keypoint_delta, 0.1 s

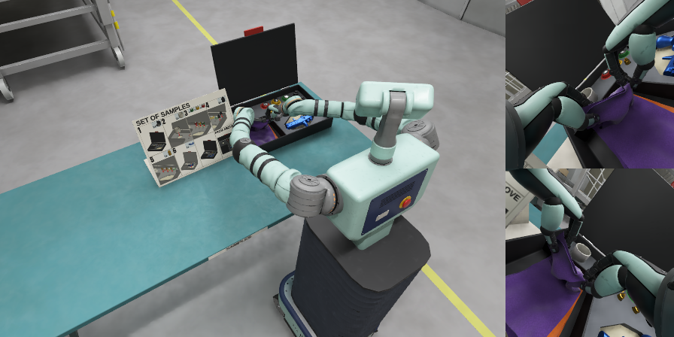R 75 1090 1274, -24 97 7, -51 -19 84, 0, tips 13 35 103, 18 46 105, 3 45 104. L -7 1089 1256, 17 96 21, 12 20 -97, 0, tips 13 -34 103, 17 -45 105, 3 -45 104. Base. Camera 1180, 0 75 66, 100 0 0

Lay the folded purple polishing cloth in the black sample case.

R501504496503501490503503491t501506498i500494498m500499499 L501504496504500491505501492t502484493i499511495m501504498 B500500500
